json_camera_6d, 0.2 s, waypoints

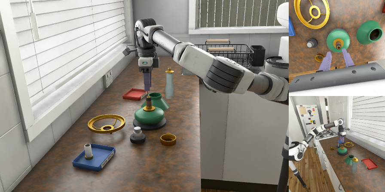R 14 -40 1071, 4 93 36, 16 -36 92, 35. Base. Camera 513, -4 -93 -36
{"arm": {"position": [0.014, -0.040, 1.071], "rotation": [-0.987, -0.022, 0.161, 0.158, -0.360, 0.919], "gripper": 0.035}, "base": [0.000, 0.000, 0.000]}

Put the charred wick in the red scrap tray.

{"arm": {"position": [0.016, -0.025, 1.085], "rotation": [-0.986, -0.025, 0.168, 0.165, -0.362, 0.918], "gripper": 0.035}, "base": [0.000, 0.000, 0.000]}
